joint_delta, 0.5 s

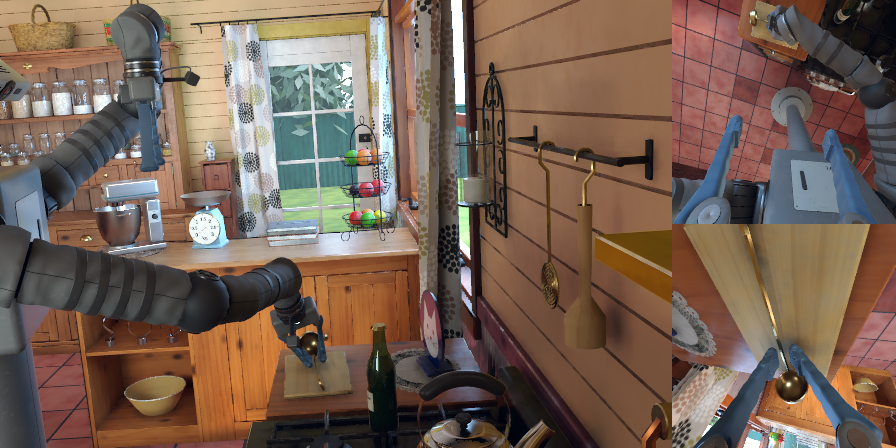R joints 67 -9 -87 55 -138 62 -34, 616 229 810, 32 39 -86, -95 14 -29, 17. L joints 126 38 -73 114 -101 141 -150, 312 136 1288, 0 0 -100, -6 -100 0, 124. Camera 366 -1252 1382, 21 96 -18, 97 -22 -7

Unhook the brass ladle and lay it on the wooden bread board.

R560540500617495574545500
